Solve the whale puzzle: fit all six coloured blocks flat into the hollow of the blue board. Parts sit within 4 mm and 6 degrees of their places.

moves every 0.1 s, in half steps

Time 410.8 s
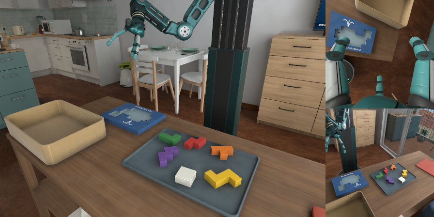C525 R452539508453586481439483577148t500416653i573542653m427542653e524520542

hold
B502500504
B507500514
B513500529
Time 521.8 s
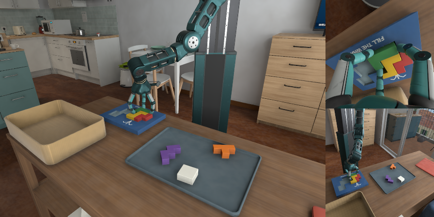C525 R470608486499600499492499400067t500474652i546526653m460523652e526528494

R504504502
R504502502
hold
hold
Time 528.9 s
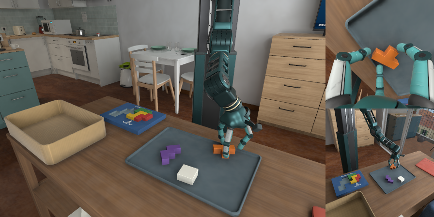C525 R557610406500600500400500504065t500467652i547527653m470518653e556527466

R500508500
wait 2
R500500500
hold
Rt500509500i491495500m508495500
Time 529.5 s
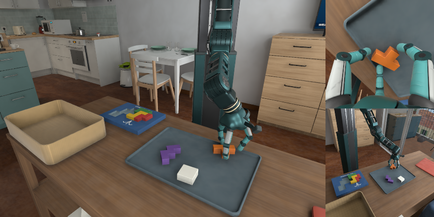C525 R557611406500600500400500504065t500467652i547527653m470517653e556526465

hold
Rt500508500
hold
Ri496498499m505497499
Ri494497499m507496499
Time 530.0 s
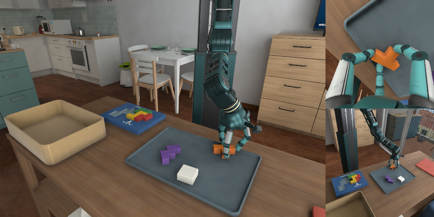C525 R557611406500600500400500504049t500476653i540523653m476514653e556526465

Rt500501500i493496498m509495498
Rt500502500i492495498m510494497
Rt500503499i491495497m510494495
Ri490494498m511494494
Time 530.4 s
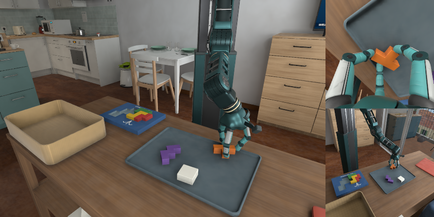C525 R557611406500600500400500504048t500476653i540523652m477513653e556526465

hold
hold
hold
R500494500
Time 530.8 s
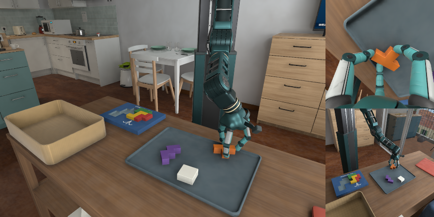C525 R557611406500600500400500504047t500476653i540523652m478513652e556526465

R500486500
R500474502
R500466502
R500468500
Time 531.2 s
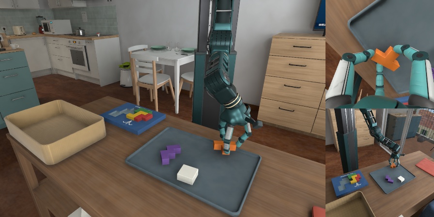C525 R557606406500600500400500503047t500476653i540523652m478513652e556528468

R500476500
R500486500
hold
hold
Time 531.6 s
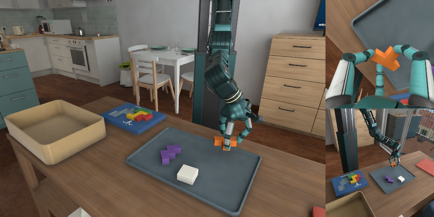C525 R557602406500600500400500504047t500476653i540523652m478513652e557529469

hold
R480494501498490502500
R456486501494480504500
R426478502486466506500
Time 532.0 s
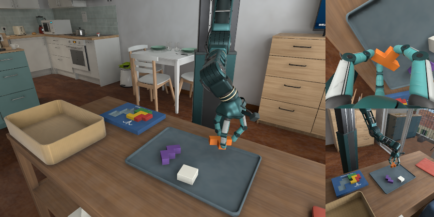C525 R551600406498600496400498493047t500476653i540523652m478513652e555528469

R404474505482456511500
R392476507480452515500
R390480510483450519500
R390486516485448523500
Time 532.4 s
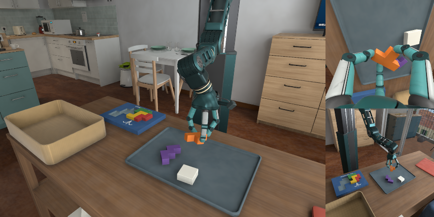C525 R528596408491598480410484460047t500476653i540523652m478513652e548527470

R393490522489448526500
R393496529497446528500
R395498535503444528500
R399500545509444526500
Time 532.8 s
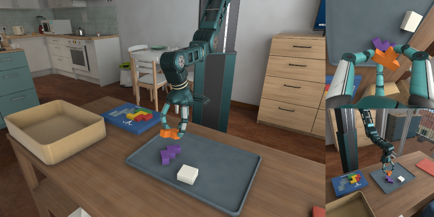C525 R505595414483595472438468428047t500476653i540523652m478513652e541526472

R404502555515444526500
R410500565519444525500
R416498573519444525500
R422498579521444523500
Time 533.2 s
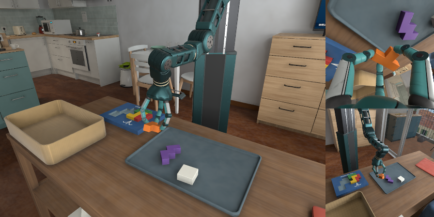C525 R485595429478595476478471407047t500476653i540523652m478513652e537526475

R427496584523446521500
R431496588523446519500
R435496590523446515500
R439500592524446509500
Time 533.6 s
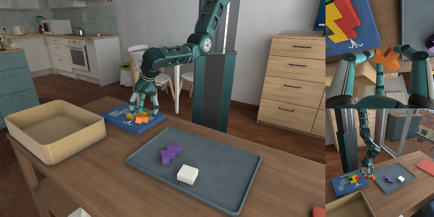C525 R471594448476595482520487403047t500476653i540523652m478513652e537530484

R441502594526446503500
R445508596528444497500
R447514596526444491500
R449520598524444487500
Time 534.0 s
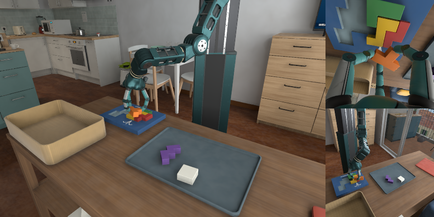C525 R459596469486599493557502418047t500476653i540523652m478513652e534532491

R451522596520446485500
R461522579514454486500
R470518559510464490500
R481512539506476494500
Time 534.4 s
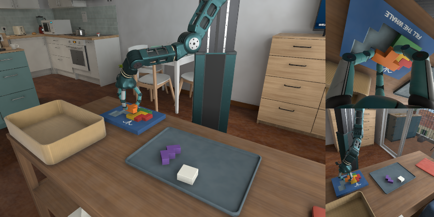C525 R452601485498600500580502440047t500476653i540523652m478513652e528530497

R489506522502486498500
R494504512502492500500
R498502506
R500500502
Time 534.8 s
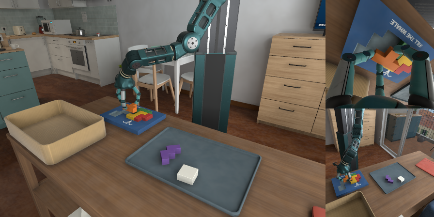C525 R450601488498600501583502444047t500476653i540523652m478513652e527530498

hold
R500500500
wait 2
R500502500
R500504500498500498500
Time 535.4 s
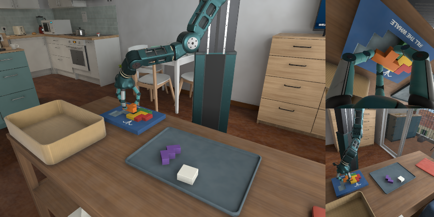C525 R450601488498600501583502444047t500476653i540523652m478513652e527530499

R500508500
R500510500
R500510500
R500508500
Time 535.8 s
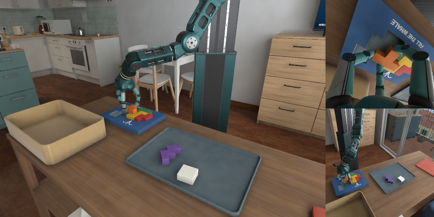C525 R450603488499600500583501444047t500476653i540523652m478513652e526529498

R502510500
R504510500
R502508500
R502510500
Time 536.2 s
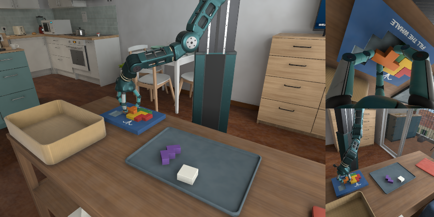C525 R451606488499600500583501444047t500476653i540523652m478513652e526529498

R500508500
R500508500
R500508498
R500508498
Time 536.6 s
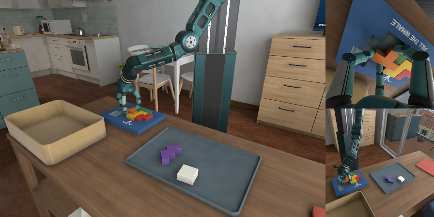C525 R451608488499600500583501444047t500476653i540523652m478513652e525528498

R500506496
R500504496
hold
hold
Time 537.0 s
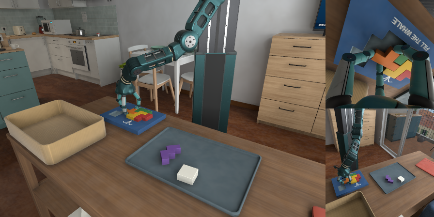C525 R451608487499600500583501444047t500476653i540523652m478513652e524528498

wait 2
Rt500487500i509505500m489506500
Rt500482499i513508500m489506499
Rt500482498i517510498m489506498
Rt500497500i506503500m495503500
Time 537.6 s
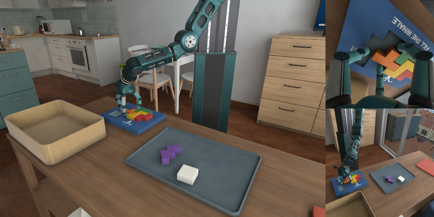C525 R451608487499600500583501444073t500460652i551529652m469518651e524528498

Rt500507501i496498500m501500501
R502502500t500509501i490494501m503498502
Rt500506500m504498501
Rt500503500
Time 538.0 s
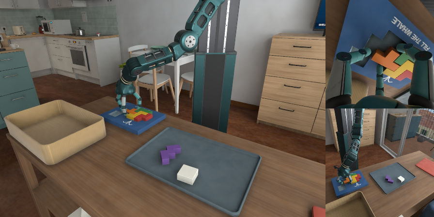C525 R451609487499600500583501444063t500467652i545526652m470517652e524528497

hold
hold
hold
R500490500
R500480500
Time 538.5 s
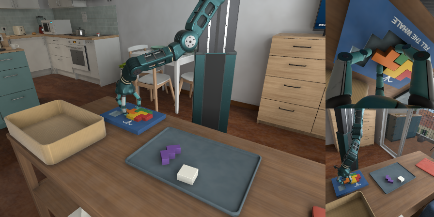C525 R451608487499600500583501444060t500469653i543525652m471517652e525528498

R502476500
R502478500
R500486500
hold
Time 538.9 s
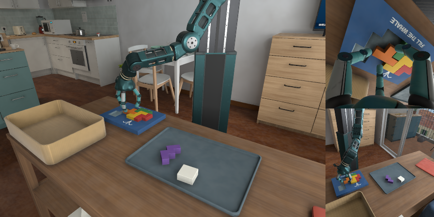C525 R451604487499600500583501444060t500469653i543525652m471517652e526529498

hold
Rt500510500i509505500m499501500
R500500500500498500500t500511500i514508501
hold
Rt500504500i510506500
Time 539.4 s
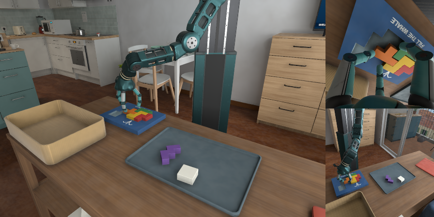C525 R451604487499600500583501444063t500479653i554531653m470517652e526529498

Ri509505500
Ri508505500
Ri507504500
Ri507504499
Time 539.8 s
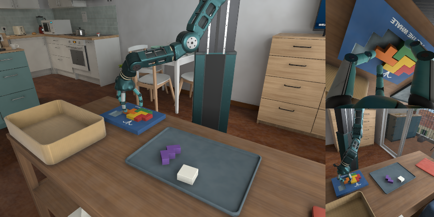C525 R451604487499600500583501444069t500480653i564537654m470517652e526529498

Ri507504499
Ri506503499
hold
hold
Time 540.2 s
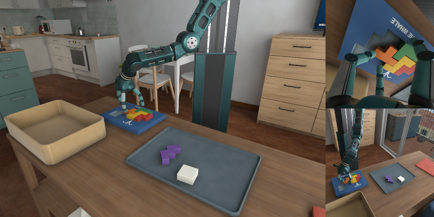C525 R451604487499600500583501444075t500480653i571541652m470517652e526529498

R508490486498496504500
R517478465496492510500
R532466441495486520500
R542456423491480528500
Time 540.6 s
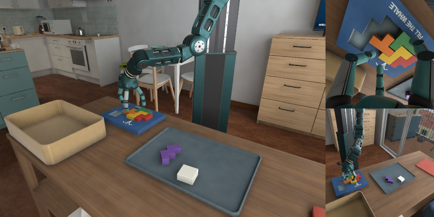C525 R455598478489599497587508451075t500480653i571541652m470517652e534533498

R547452412489478530500
R547456410489476528500
R547462408491474520500
R545468408492474512500
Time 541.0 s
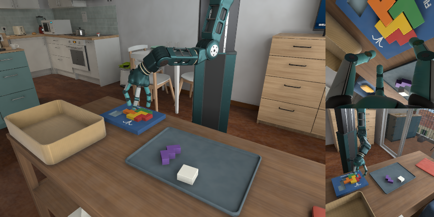C525 R465589458472595486592522466075t500480653i571541652m470517652e549539500

R543470405494474506500
R545472404496474502500
R545472404498474500500
R545472404500474500500
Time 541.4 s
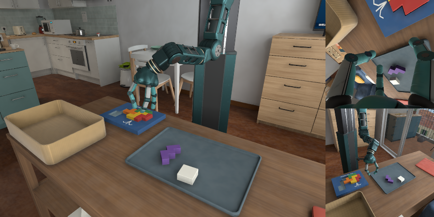C525 R475583437474594479596523484075t500480653i571541652m470517652e552538496

R545472404500474500500
R545474404502474498500
R545474402508474492500
R543474401516476485500
